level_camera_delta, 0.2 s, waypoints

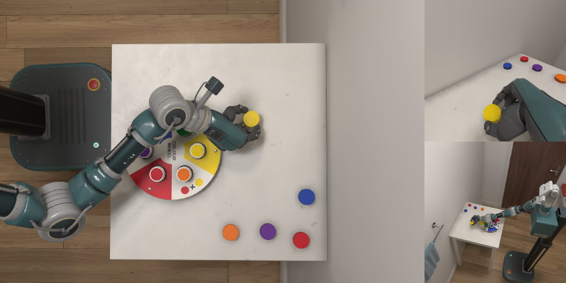R 61 1009 83, 51 79 35, 56 0 -83, 20, tips 15 22 124, 15 70 126, 7 44 69, -10 41 61, -21 39 55. Camera 1052, -3 100 3, 100 3 0

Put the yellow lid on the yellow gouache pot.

R439467463500489499485t500508499i501492498m500501497r500501497l500501498
